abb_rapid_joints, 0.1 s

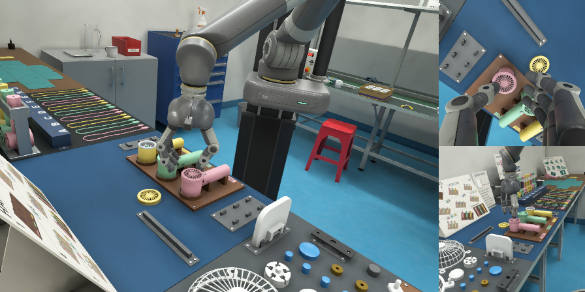R joints -22 48 -60 116 39 59 -1, 493 -207 113, 0 -1 -100, 10 -99 1, 48, tips 0 -36 176, 30 35 178, 0 35 178, -30 35 178. Torso joints 809. Base. Camera 1206 -52 502, -90 -10 -42, -16 98 12
MoveAbsJ [-22.2,47.6,-59.8,116.0,39.0,59.4,-0.7], vmax, fine, tool0;
g_MoveTo 47.8;
Set_thumb [0.0,-36.3,176.1];
Set_index [30.3,35.0,178.1];
Set_middle [0.0,34.8,178.1];
Set_ring [-30.3,34.6,178.5];
Set_torso [809.2];
Set_base [0.0,0.0,0.0];

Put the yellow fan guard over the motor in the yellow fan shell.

MoveAbsJ [-17.4,50.3,-59.6,110.3,37.6,63.1,1.8], vmax, fine, tool0;
g_MoveTo 73.9;
Set_thumb [0.0,-49.7,176.0];
Set_index [30.3,47.8,177.9];
Set_middle [0.0,47.6,178.0];
Set_ring [-30.3,47.5,178.4];
